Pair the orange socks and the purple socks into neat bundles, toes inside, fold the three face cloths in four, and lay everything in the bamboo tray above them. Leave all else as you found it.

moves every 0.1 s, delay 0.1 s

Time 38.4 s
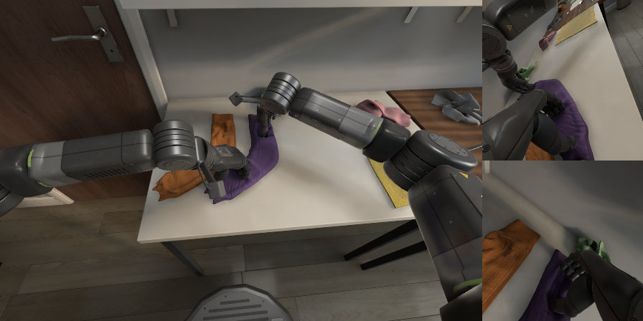C552 R520613373500600500499500600056t515512624i521585624m504581625r487580622l472583609e586571303 L496613319500600501419500441053t515487624i521418625m504420625r488419622l473418610e400566286 E495542

R500498502 L498499498i500502500
R500498503t500501500i500497501 L498499497
L497499497
R500499502 L497499497
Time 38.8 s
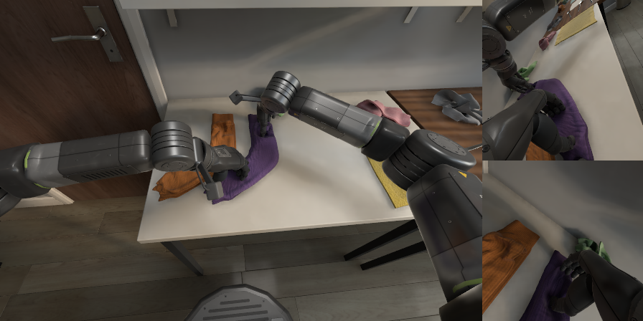C552 R520613374500600500499500600053t515513624i521580625m504580625r487581622l472583609e585571303 L495613318500600501419500441052t515487624i521420625m504419625r488419622l473417609e399566285 E495542

R500499503 L497499497
R500499503 L497499497
R500499503 L496499497
R500499502 L496499497
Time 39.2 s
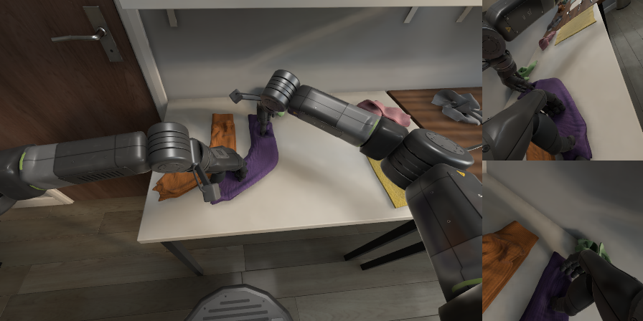C552 R520613375500600500499500600052t515513624i521580625m504580625r487581622l472583609e584570303 L494613317500600501419500441052t515487624i521420625m504419625r488419622l473417609e398565284 E495542

R500499503 L497499496
R500499503 L497499496
hold
hold
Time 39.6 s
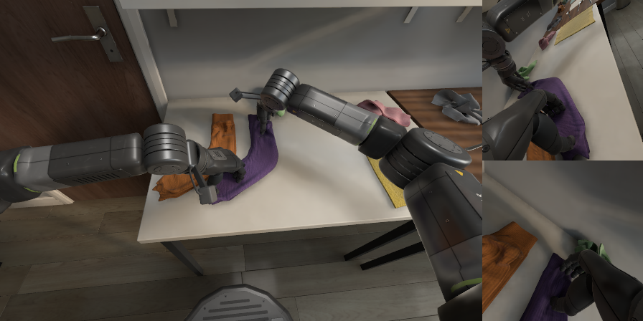C552 R520613377500600500499500600052t515513624i521580625m504580625r487581622l472583609e584570304 L493613316500600501419500441052t515487624i521420625m504419625r488419622l473417609e397566283 E495542

hold
hold
R500489499 L499491499t500497500i500503500m500503500r500503500l500501500
R500480499 L499483498t500495500i500505500m500505500r500505500l500504500
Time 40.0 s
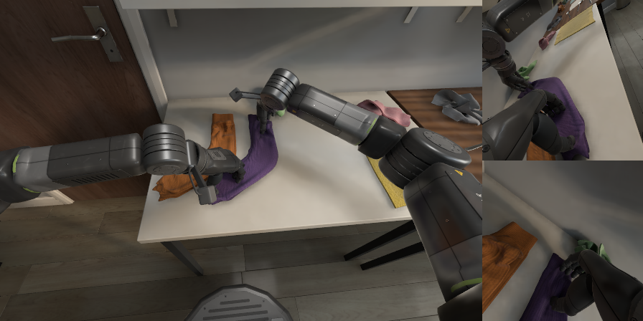C552 R520612377500600500499500600052t515513624i521580625m504580625r487581622l472583609e584570304 L493612316500600500419500441051t515486624i521421625m504420625r488420622l473418609e397565283 E495542

R502475499500501500500 L498481498499500499500t500499500i500501500m500501500r500505500
R504479498 L498486497t500489499i500505500m500502500r500505500l500506500
R509483496 L496492497t500499500i500501500m500502500r500501500l500501500
R515486493501500500500 L496495496t500493499i500504500r500504500l500505500
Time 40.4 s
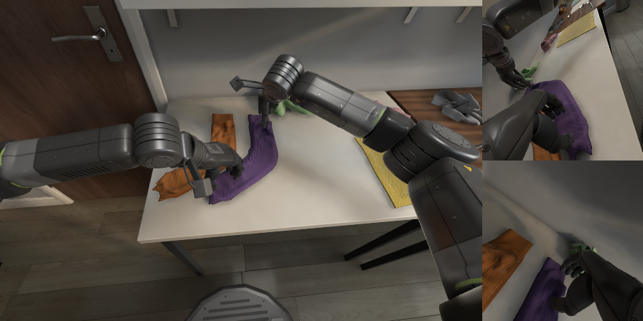C552 R522604376500600500500500600052t515513624i521580625m504580625r487581622l472583609e585566304 L492607315500600500419500441039t515479624i521425625m504424625r488425622l473423610e395562283 E495542

R523488489503500500500 L494497495t500503500i500499500r500499500l500499500
R530489486504500500500 L494497493
R536491483504500500500 L493498493
R540492481503500500500 L493498494
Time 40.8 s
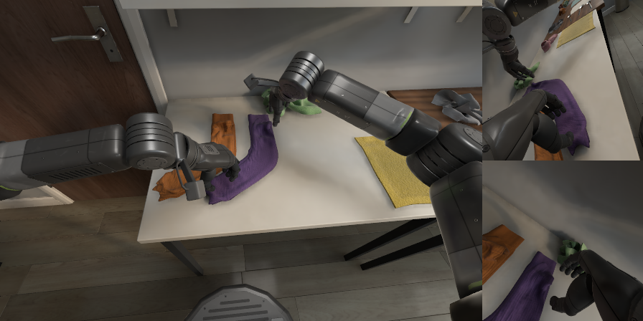C552 R533600372500600505500495600052t515513624i521580625m504580625r487581622l472583609e597565299 L489606313500600500419500441041t515481624i521425625m504425625r488425622l473423610e393562281 E495542

R542492480503500500500 L493499494
R543492480 L493499495
R541491480501500500500 L495499496
R538491481 L497499497
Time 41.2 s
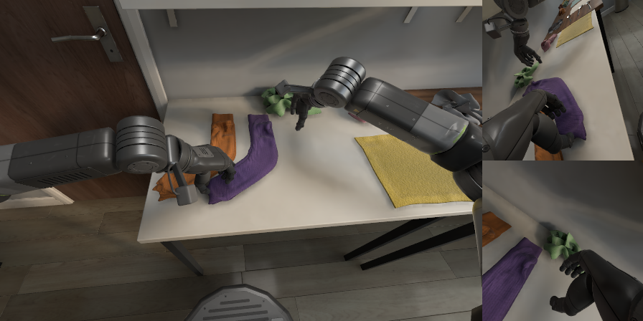C552 R549597364500600508500492600052t515513624i521580625m504580625r487581622l472583609e612564288 L487606312500600500419500441042t515481624i521425625m504425625r488425622l473422610e390562279 E495542

R535491482 L498500498
R535491482500499500500 L497500498
R534491482 L498501498
R534492482 L498501498
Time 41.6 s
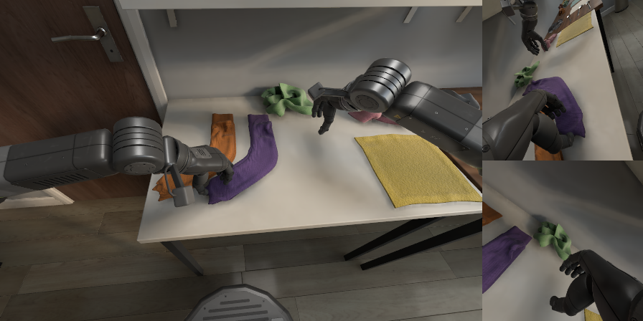C552 R563594358500600508499492600052t515513624i521580625m504580625r487581622l472583609e622561277 L486606311500600499419500441042t515481624i521425625m504425625r488425622l473422610e390562278 E495542

R532492483 L498501498
R531493483 L498501498
R529493483 L499502498
R528494484 L499502499
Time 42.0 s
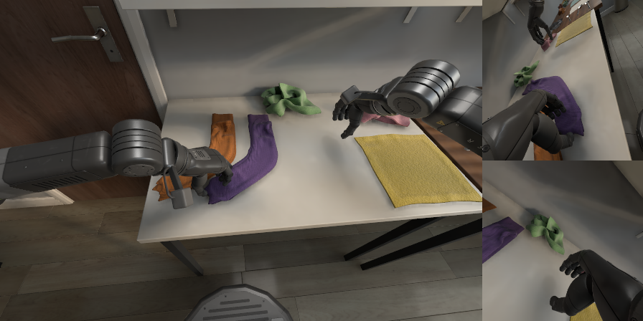C552 R575592351500600508499492600052t515513624i521580625m504580625r487581622l472583609e629558266 L486607311500600499419500441042t515481624i521425625m504425625r488425622l473422610e389563278 E495542

R526494485500499500500 L499502499
R523495486 L499502499
R521495487 L499502499
R518496488 L499501499
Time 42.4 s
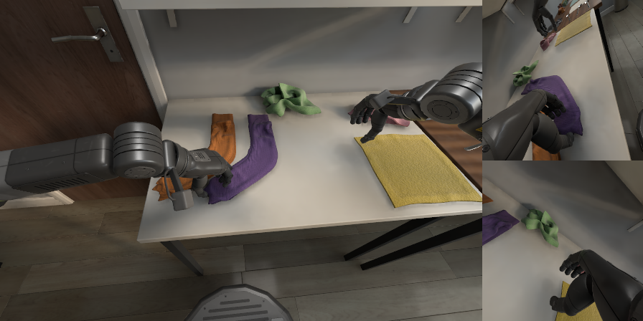C552 R585590346500600509498491600052t515513624i521580625m504580625r487581622l472583609e634556256 L485608311500600499419500441042t515481624i521425625m504425625r488425622l473422610e389563278 E495542

R511497492
hold
hold
hold
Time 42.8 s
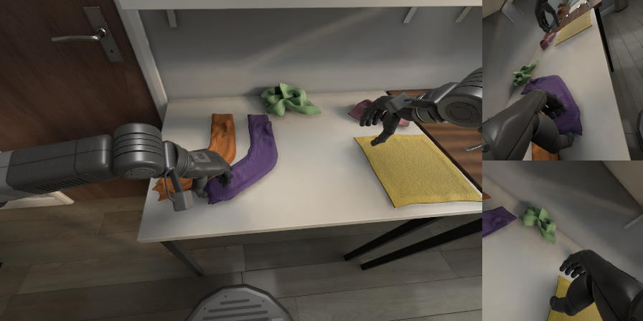C552 R588590344500600508498492600052t515513624i521580625m504580625r487581622l472583609e635555253 L485609311500600499419500441042t515481624i521425625m504425625r488425622l473422610e389564278 E495542

hold
R499498499 L499499499
R498498499
hold
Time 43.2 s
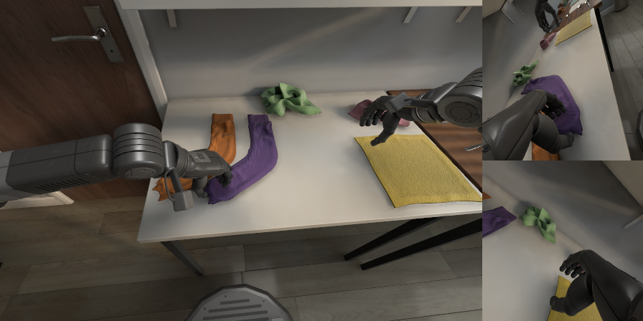C552 R588590344500600508498492600052t515513624i521580625m504580625r487581622l472583609e635555253 L485609311500600499419500441042t515481624i521425625m504425625r488425622l473422610e389564278 E495542

hold
hold
L500500499
L501505501
